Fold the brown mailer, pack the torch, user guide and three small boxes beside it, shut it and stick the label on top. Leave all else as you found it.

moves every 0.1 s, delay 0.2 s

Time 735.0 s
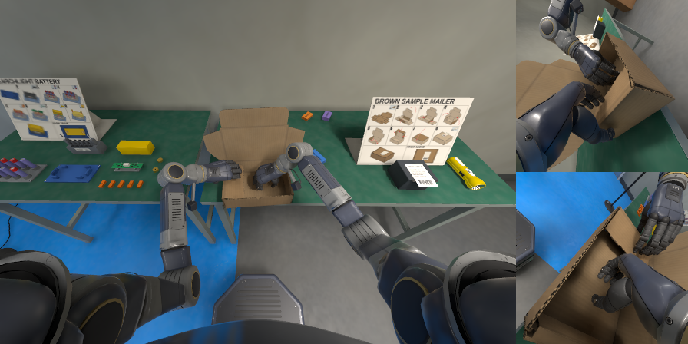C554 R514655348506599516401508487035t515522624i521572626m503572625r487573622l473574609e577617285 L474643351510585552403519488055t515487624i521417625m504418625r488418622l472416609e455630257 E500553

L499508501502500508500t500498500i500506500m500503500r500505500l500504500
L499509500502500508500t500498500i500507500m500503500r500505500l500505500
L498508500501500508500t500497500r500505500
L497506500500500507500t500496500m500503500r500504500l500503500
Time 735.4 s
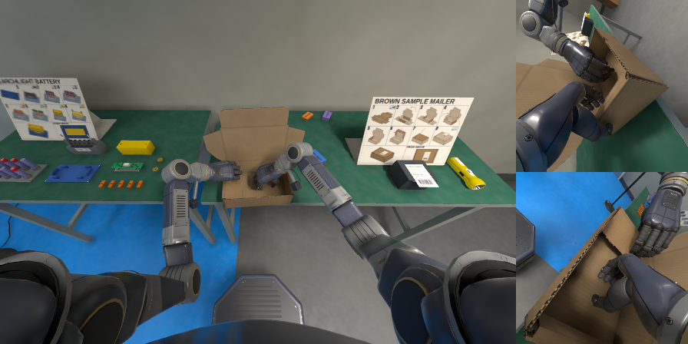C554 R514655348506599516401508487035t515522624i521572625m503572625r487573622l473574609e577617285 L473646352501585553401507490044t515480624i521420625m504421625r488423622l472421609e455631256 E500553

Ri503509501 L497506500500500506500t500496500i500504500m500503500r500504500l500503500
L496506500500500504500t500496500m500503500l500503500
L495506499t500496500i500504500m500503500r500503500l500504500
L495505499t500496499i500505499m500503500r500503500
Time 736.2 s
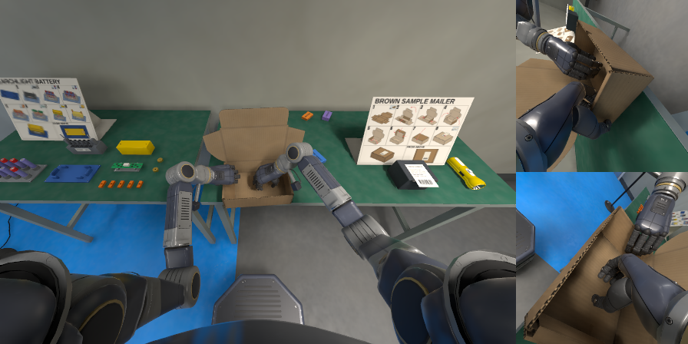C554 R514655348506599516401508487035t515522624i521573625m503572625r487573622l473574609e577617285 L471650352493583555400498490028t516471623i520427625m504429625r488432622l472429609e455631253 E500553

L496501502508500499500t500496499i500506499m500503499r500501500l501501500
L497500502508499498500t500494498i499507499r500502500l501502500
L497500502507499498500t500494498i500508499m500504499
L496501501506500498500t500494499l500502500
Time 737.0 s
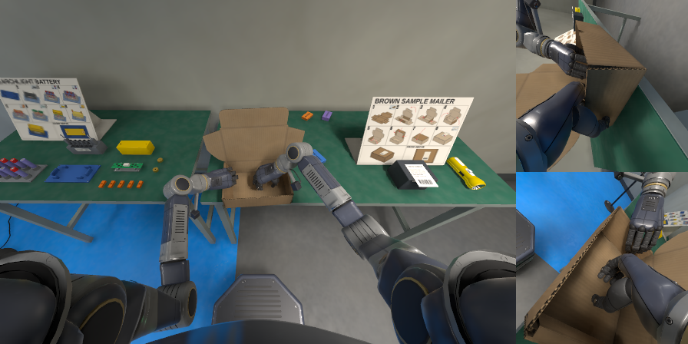C554 R514655348506599516401508488035t515522624i521573626m503572625r487573622l473574609e577617285 L470651353498572570401506491019t515465622i521430625m504432625r488435622l473434609e455632246 E500553

L496512502499499499500t503490497i500511498m500506499r500504499
Lt503488496
Lt503487496i500512498
Ri503506501 Lt503486495i500512497
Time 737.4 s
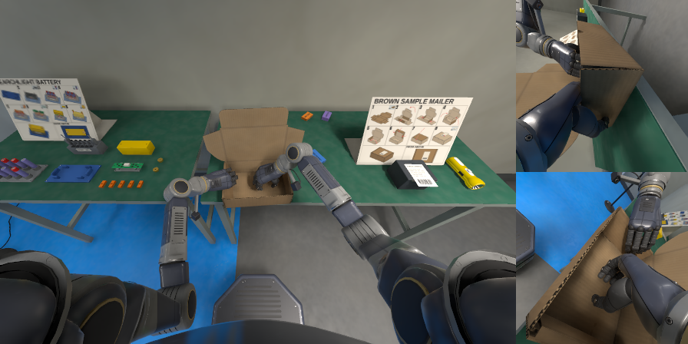C554 R514655349506599516401508487036t515522624i521573626m503572625r487573622l473574609e577617286 L470652354500571571401509491019t514465622i520430625m504433625r487435622l473434609e454632246 E500553

Ri503505501
Lt504484494i500514496m501506498
hold
Lt504482493m501507498r501504499
Ri502504501 Lt504481493i500515496
hold
Lt504479492i500516496m500508498
hold
Ri502503501 Lt504477490i500517495r500505498
hold
Lt505476489i500519495m501509497
Ri501503501 Lt505475489
Lt505474488i500520494m501510497
Lt505473487
L497509502
Ri502503501 L497508502t506471486i501521494m501511497
L497507502
Ri502503501
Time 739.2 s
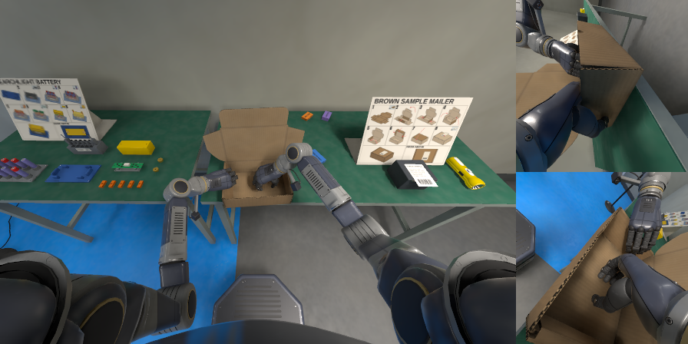C554 R513655348506599516401508487035t515522624i521572625m503572625r487573622l473574609e577617286 L470652354500571571401509491018t513464622i520431625m503433625r487435621l473435609e455632246 E500553

hold
L497508501
hold
hold
L497507501
hold
Ri501502501 L497506501
L497505501
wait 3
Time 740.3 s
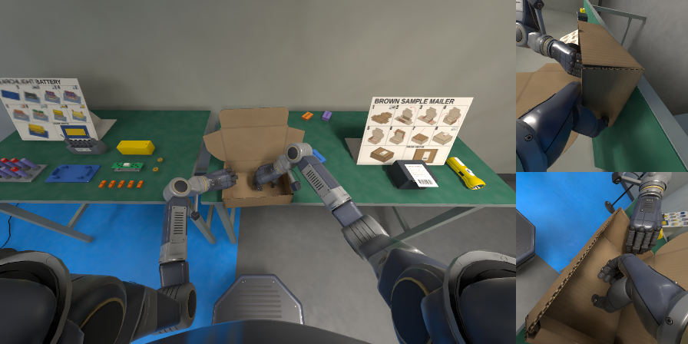C554 R513655348506599515401508487035t515522624i521572625m503572625r487573622l473574609e577617285 L470652354500571570401509491018t514464622i521431625m504433625r487435621l473435609e455632246 E500553

Ri502503501 Lt504477490i499518495m500509497r501504499
L497506501t502485494i499514497m500506498r501503499
L497509501t502490497i499511498m500505499r501502500
L497513501t501494498i500509498m501504499
L496517501t502496499i500507498m501503499r500501500
L496519501t502498500i501506499r500502499
L496518501t503498500m500503500
Lt502499500i501505500r500501500
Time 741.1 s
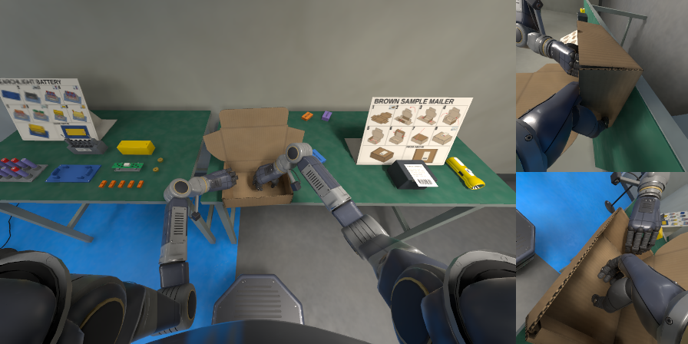C554 R513655348506599516401508487035t515522624i521572625m503572625r487573622l473574609e577617286 L470653354501570571401510491020t513466622i520430625m504432625r488435622l473435609e454632246 E500553

Lt502499500m500502500
Lt502499500i500505499
hold
Ri502502501 Lt501499500i500505499
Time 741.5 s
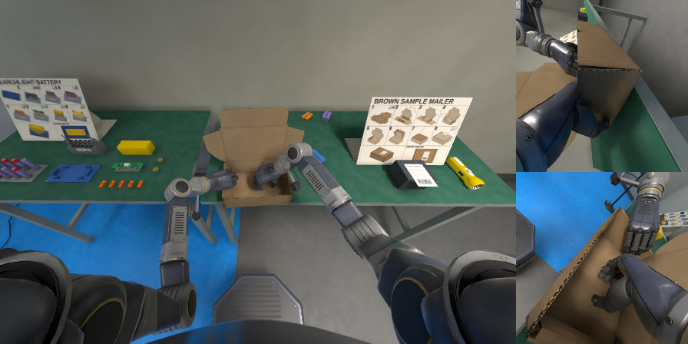C554 R513655348506599516401508487035t515522624i521572625m503572625r487573622l473574609e577617286 L470653354501572569401510491022t514468623i521429626m504431625r487434622l473435609e454632246 E500553

L495515501t501496499i500507499m500504499r500502499
Ri501501501 L495509501501499503500t502484494i500513497m500507498r500504499
L495502502501499504500t504471487i500520494m501511496r500505498
L496496502502499504500t505468485i500523493m501512496r501506498
L496491501502499504500t504469485i500524493m501513496l500501500
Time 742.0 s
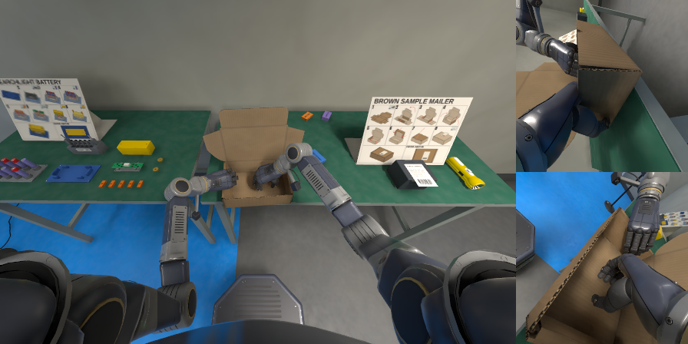C554 R513655348506599516401508487035t515522624i521572625m503572625r487573622l473574609e577617286 L470653354499573569401508491021t515466623i520429625m503431625r487434622l473435609e454632247 E500553

L496491501m500513496
L498491501t502470484i499524492m500513495l500503500
Lt501470484i499521493m500512496r500504499l500503500
Ri501503501 L499493501
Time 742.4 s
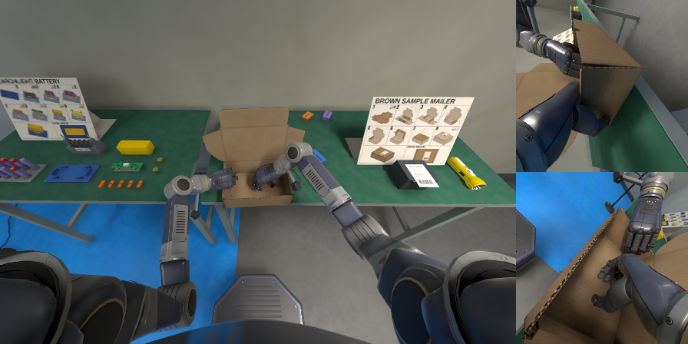C554 R513655347506599515401508487034t515522624i521571625m503572625r487573622l473574609e577616285 L470652353496573568400503491012t518462622i521435625m504436624r488437621l473435609e455632246 E500553

Lt500471485i499517494m500509497l500503500
Ri501504501 Lt500474488i498514496m500508498l500503500
Lt499479491i499510497m500506499
Lt498483493i499508498m500505499r500502500
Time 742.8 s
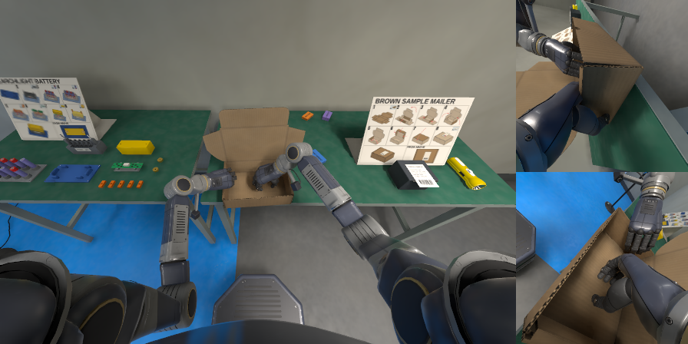C554 R513655347506599515401508487034t515522624i521571625m503572625r487573622l473574609e577617285 L469652353495573568401503490005t518460622i522440624m504440624r488439620l472439609e455632245 E500553

Lt497488495i500505498m500503499r500500501l501501500
Lt496493497i499502499m500502499r500499501
Lt496497499i500500499m500501499
Ri501504501 Lt496500500i500499500r500501500
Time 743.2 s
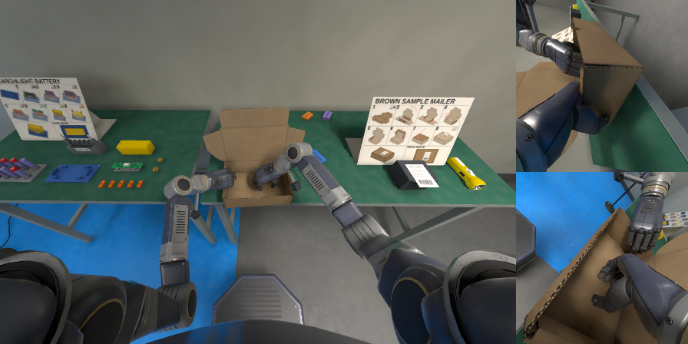C554 R513655347506599515401508487035t515522624i521571625m503572625r487573622l473574609e577617285 L469651353495572569401503490006t516460622i521440625m504439625r488438621l473439609e455632246 E500553

Lt497500500
Ri501505502 L500504499500500499500t499497499i500501500
L500508499500500497500t501495498i500504499
L499511499500500496500t501494498i500505499r500501499
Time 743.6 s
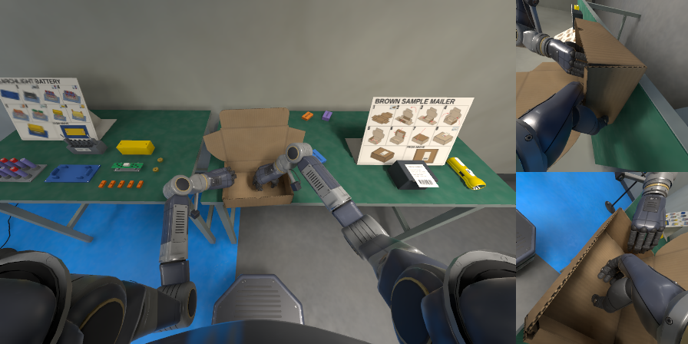C554 R513655348506599515401508487035t515522624i521571625m503572625r487573622l473574609e577617285 L469650354496572570401504490009t513462623i521438625m504439625r488438622l473439610e455632246 E500553

L499512499499500497500t502494498m500502500
L499511499499500498500t503493498
Ri502505501 Lt504489497i499504499m500503500
Lt506477490i499510496m501506498r500502500l500502499
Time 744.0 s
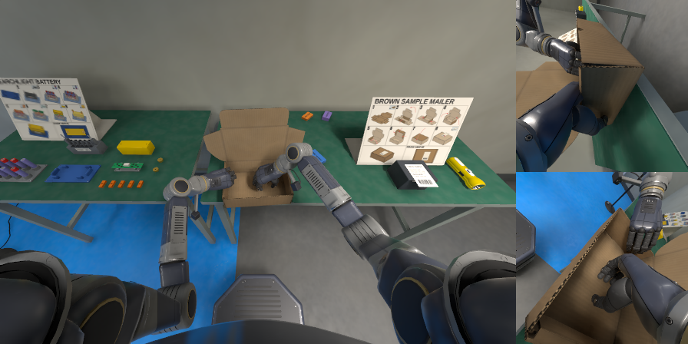C554 R513655348506599516401508487035t515522624i521571626m503572625r487573622l473574609e577617285 L469652354499571570401508490007t512462623i521441624m504439625r488439621l472439610e455632246 E500553

Ri502505500 Lt508467482i499516493m501509496r500503499l500503499
Lr500504499
Lt509467482i499516493m500509496
hold
hold
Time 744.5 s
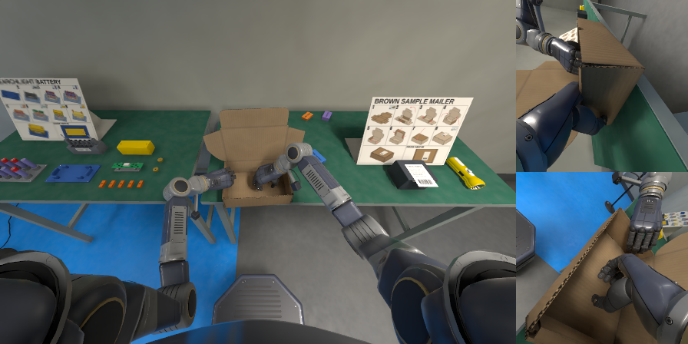C554 R513655348506599516401508487035t515522624i521572625m503572625r487573622l473574609e577617285 L469652354499571570401509490004t512460622i520442624m504440625r487439621l472438609e455632246 E500553

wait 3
Ri502504502 Lt509474487i501513495m501507497
L499510499t509481492i501508497m500505498r500502500
L499513499t508486495i500505499m500503499r500501500
L499516499t508490497i499503499m500502499l500502500
L499518499t504492498m500503499
L499520499t504494498i500503499l501502500
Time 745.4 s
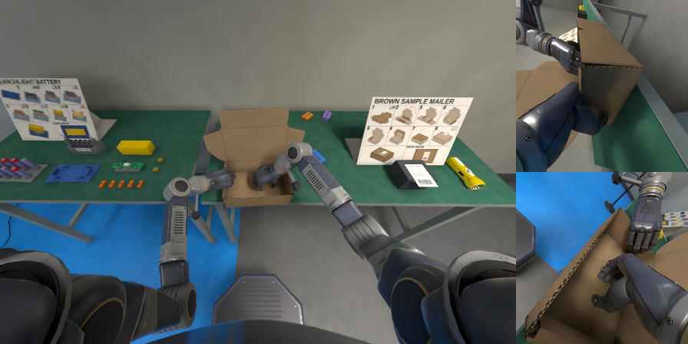C554 R513655348506599516401508487035t515522624i521572626m503572625r487573622l473574609e577617286 L469652354499571570401509490006t512461623i521441624m504440625r487439622l472438609e455632246 E500553

L499520499t503495499i500502500
L498520499t503495499i500501500m501502500
Lt503496499
hold
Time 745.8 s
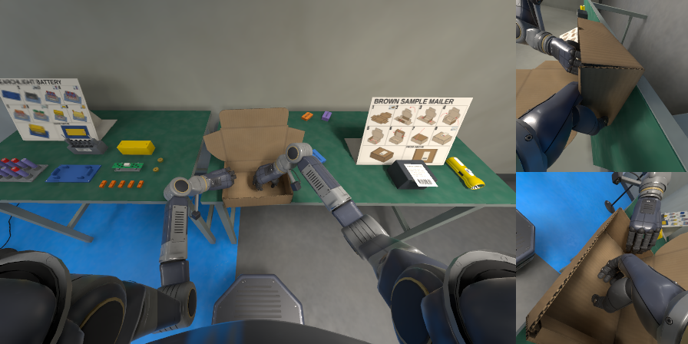C554 R513655349506599516401508487035t515522624i521572626m503572625r487573622l473574609e577617286 L469652355500572569401509489007t512463623i520442625m504441625r487439621l472439610e455632247 E500553

Lt503496499m500501499
Li501500500
L498518500t503493498i500502499m500502499
Ri502504500 L498514500t505481493i500508497m500505498r501502499l501502499
L498510500t506469485i499515494m500509496r501504499l501503499
Ri502503500 L498509500t507465481i499517492m500510495r501505498
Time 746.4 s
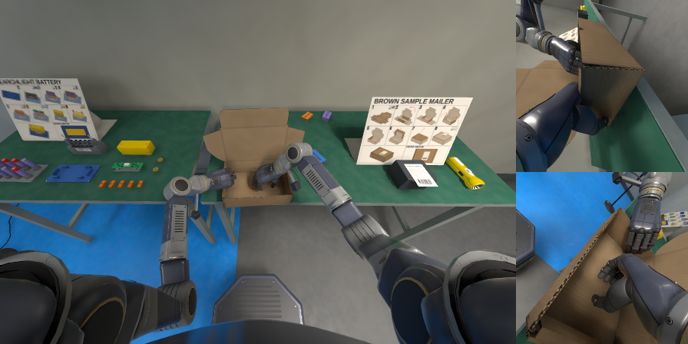C554 R513655348506599516401508487035t515522624i521572626m503572625r487573622l473574609e577617286 L469652354499573568401509489007t513463623i521441624m504440625r487439621l472439610e454632247 E500553

Ri502503501 L499508499i499517492m500511495r500504499
hold
L499507500i500517493
L499506500r500505498
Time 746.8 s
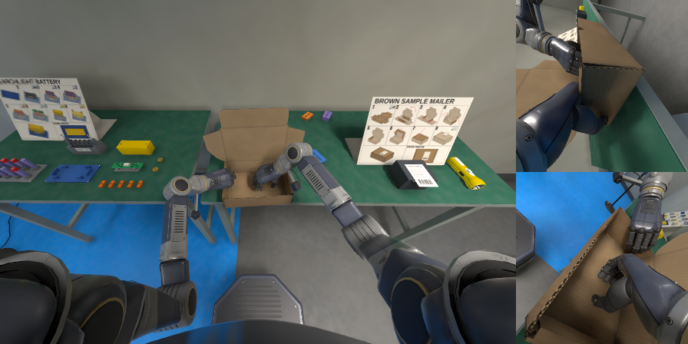C554 R513655348506599515401508487035t515522624i521572625m503572625r487573622l473574609e577617285 L469652354499573568401508490004t513461623i520443624m503441625r488440621l472439609e455632246 E500553

Ri501503502 L499505499
L499504499
hold
hold
